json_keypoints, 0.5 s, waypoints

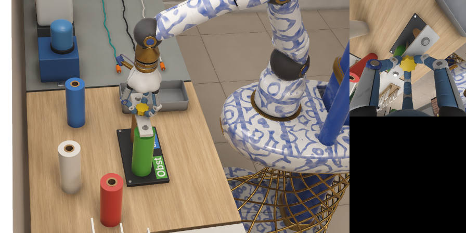R 488 112 207, 0 1 -100, -97 -26 0, 29, tips 0 -22 146, 20 11 146, -19 10 145. Base. Camera 597 1152 1212, -14 -70 -70, -99 9 11
{"arm": {"points": [487.4, 111.8, 327.1, 511.1, 118.7, 207.2, 464.0, 106.1, 207.0], "thumb": [0.0, -22.0, 145.6], "index": [20.3, 11.4, 145.8], "middle": [-19.1, 10.5, 145.5]}, "base": [0.0, 0.0, 0.000]}

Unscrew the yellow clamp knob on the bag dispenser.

{"arm": {"points": [486.9, 111.4, 328.2, 501.6, 119.9, 208.3, 472.9, 103.8, 208.1], "thumb": [0.0, -2.3, 136.1], "index": [-4.5, -2.9, 129.9], "middle": [4.1, -2.6, 131.2]}, "base": [-0.2, -0.1, 0.000]}
